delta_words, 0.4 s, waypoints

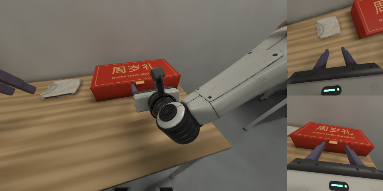R 3 251 332, -23 35 91, 97 0 25, 85. L -401 197 239, -5 91 42, 99 0 11, 54. Base. Head 0 43. Camera 1168, 0 68 73, 100 0 0

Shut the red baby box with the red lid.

R right 46 up 19 near 27 tipnear 8 tipright 3 open 9 L right 1 B500500500
